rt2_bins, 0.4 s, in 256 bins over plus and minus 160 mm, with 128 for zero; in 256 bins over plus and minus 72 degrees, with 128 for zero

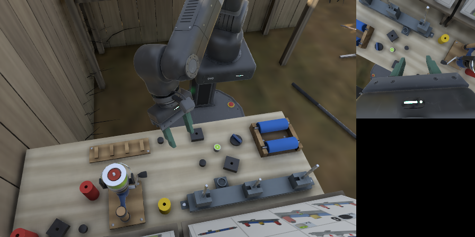R 542 -259 168, 33 22 -92, 56 -83 1, 56. Camera 868 -321 750, -55 9 -83, 14 99 1

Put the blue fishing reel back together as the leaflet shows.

0 111 188 100 117 143 173 111
